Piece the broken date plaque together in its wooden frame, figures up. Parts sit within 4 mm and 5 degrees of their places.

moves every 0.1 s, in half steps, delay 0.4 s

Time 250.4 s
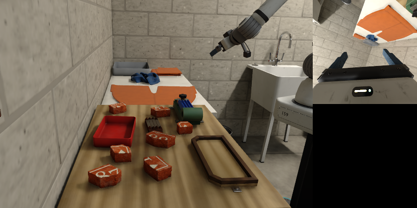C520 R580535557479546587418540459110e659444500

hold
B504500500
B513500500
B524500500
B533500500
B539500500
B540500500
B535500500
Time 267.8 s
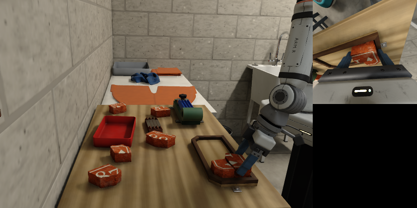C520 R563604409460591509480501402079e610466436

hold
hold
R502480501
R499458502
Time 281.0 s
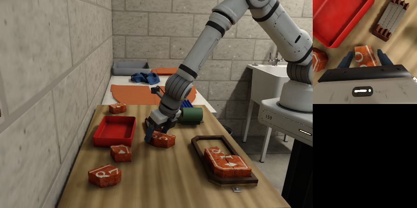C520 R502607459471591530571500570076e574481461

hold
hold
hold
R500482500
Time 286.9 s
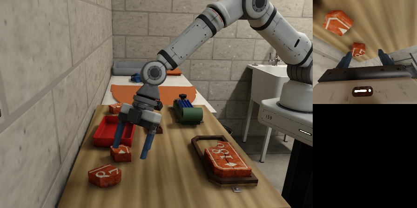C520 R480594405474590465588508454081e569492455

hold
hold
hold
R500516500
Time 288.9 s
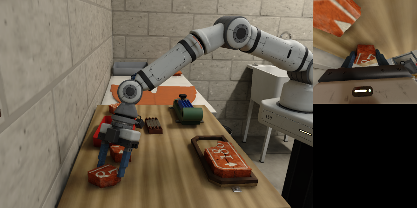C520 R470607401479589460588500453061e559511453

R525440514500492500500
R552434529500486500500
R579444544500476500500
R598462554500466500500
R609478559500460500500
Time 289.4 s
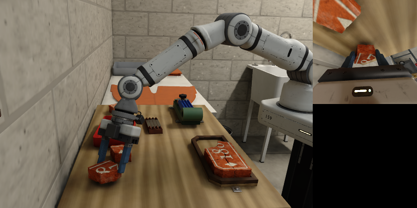C520 R471602401479589460589500454061e560509454

R612486563500458500500
R612494563501456498500
R612498563501456498500
R612500563501458498500
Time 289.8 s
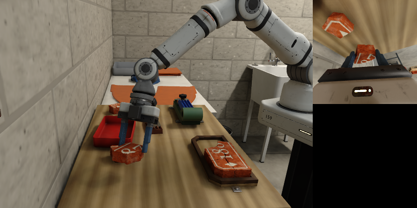C520 R488592411487589457596501472061e568490459

R614498565500458500500
R612498565500458500500
R610500564501458498500
R600502556501462498500
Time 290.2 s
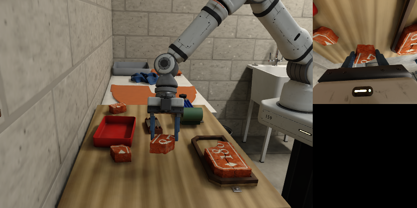C520 R512592423501590456600501503061e576477467

R585502550501468498500
R562506536501480498500
R539510523500488500500
R518508510
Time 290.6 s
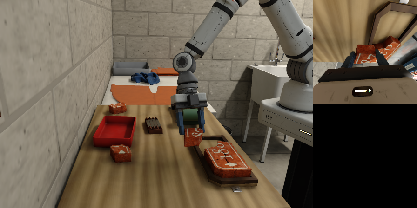C520 R535592437513590458595501532061e584468473

R505502504
hold
hold
hold
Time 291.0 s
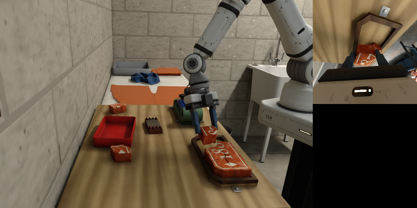C520 R546593443519590460590501544061e587464476

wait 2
R502504501
R502510501
R502516501
R500522500500502500500
R503526499
R506526495
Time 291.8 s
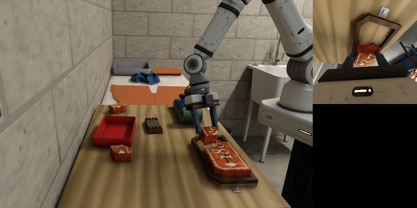C520 R547594443519590460590501544061e587464476

R505526497
R503524499
R498518499
R498514499500500500510
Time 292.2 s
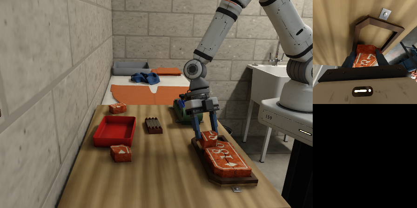C520 R547599443519590460590501544061e584467475

R498506499
hold
hold
hold
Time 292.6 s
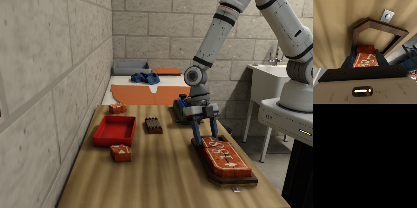C520 R547604443519590460590500544061e581470474

hold
R500482500
R497462503
R481448521501496504500
R459450544503492509497
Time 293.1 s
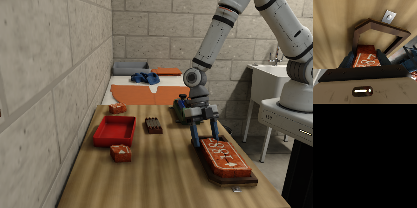C520 R547605443519590460590500544071e580470474

R430466568509484524500
R412486586516474536500
R405498594521464546500
R402502597524458550500
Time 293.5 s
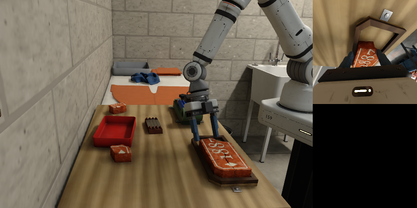C520 R546598444518590461590501544071e584467476

R402500597527454548500
R403500595526454544500
R404500593525452539500
R404500593524452537500
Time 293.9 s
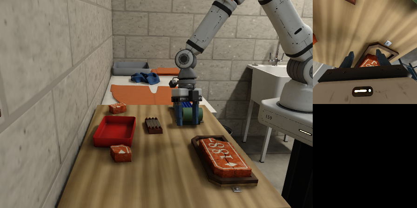C520 R529594461502596472578516560068e586465482

R405500594523452532500
R406500592523452528500
R407500590522452524500
R407500590519452521500
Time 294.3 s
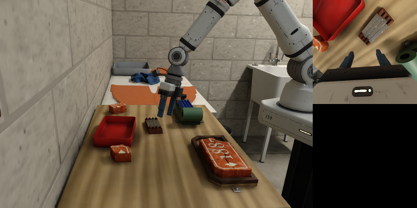C520 R509593481478597486546523586068e583467489

R409500591515452517500
R411500589514452515500
R412502588510452514500
R413504584507452511500
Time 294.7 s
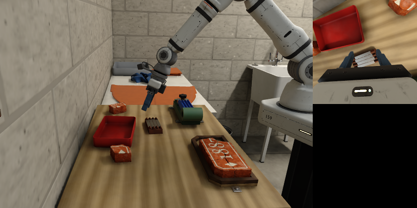C520 R489593501463592491509514599068e576474497

R422510576504456508500
R434516563502464507500
R455522543500476506500
R475522526499488504500
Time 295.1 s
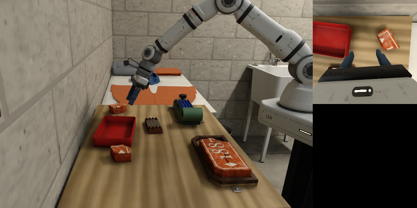C520 R470593520457589485473503596068e568486509

R490514512
R497504503
hold
R501498498500500500500
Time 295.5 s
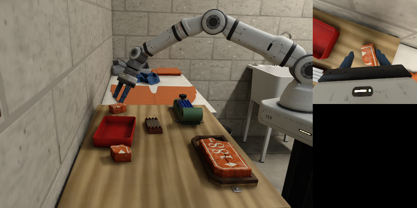C520 R456597534459588475449500586068e560506519

hold
hold
R500518500
R499534502
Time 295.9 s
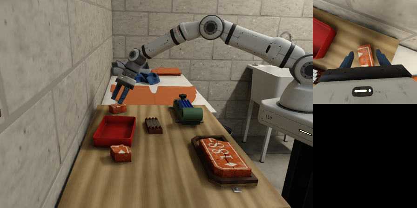C520 R455598535459587474447500585068e559509520

R499542502
R499534502
R500520500
hold
hold
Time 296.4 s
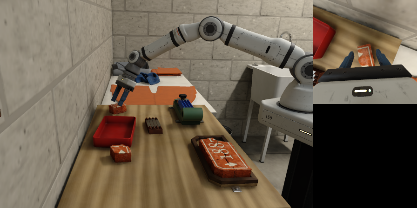C520 R455602535459587474447500585068e558512520

R502498501500500500469
hold
hold
hold
